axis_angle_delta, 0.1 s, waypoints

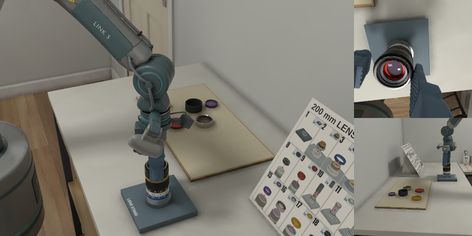R 428 -317 124, -3 -4 -100, -37 -93 5, 64. Base. Camera 172 -1038 757, 33 78 -53, 92 -40 0

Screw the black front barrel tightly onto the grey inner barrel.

position: 0.1 -0.1 -0.1; rotation: 0.05 0.04 1.00 1.5
base: 0.0 0.0 0.0
